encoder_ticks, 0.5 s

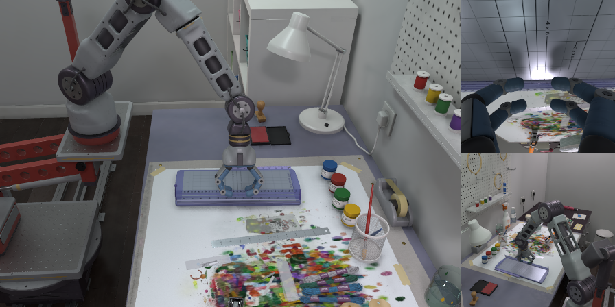R joints 29 36 108 -38 32 4, 777 -355 37, -1 -37 -93, 100 -4 0, 36, tips 18 -26 131, 18 26 131, -18 26 130, -18 -26 131. Torso joints 299. Base. Camera 677 -1245 853, 7 80 -60, 100 -7 2
2382,2455,3274,1616,2412,2098,36,18,-26,131,18,26,131,-18,26,130,-18,-26,131,299,0,0,2048

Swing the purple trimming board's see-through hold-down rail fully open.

2402,2458,3254,1631,2419,2060,35,18,-25,130,18,25,131,-18,25,130,-18,-25,131,299,0,0,2048
